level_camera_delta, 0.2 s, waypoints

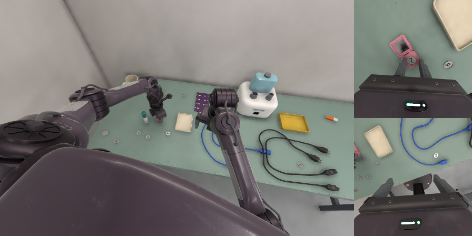R 140 564 292, 0 100 0, 89 0 -46, 110. L -107 778 490, 0 100 0, 56 0 -83, 32. Base. Camera 799, 0 84 54, 100 0 0

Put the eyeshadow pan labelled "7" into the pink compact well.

R500500500 L499487502 B500500500
